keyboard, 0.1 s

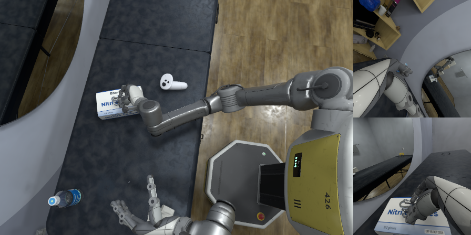R -257 910 336, -71 71 -2, -2 0 100, 3, tips 17 36 122, 19 63 124, 7 48 72, -11 45 64. L -120 613 -41, -53 19 83, 76 -34 56, 104, tips 9 10 133, 25 -112 135, 7 -113 135, -11 -113 131. Camera 1724, 0 96 26, 100 1 0

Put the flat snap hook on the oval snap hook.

R> a3 f1 w2 x3
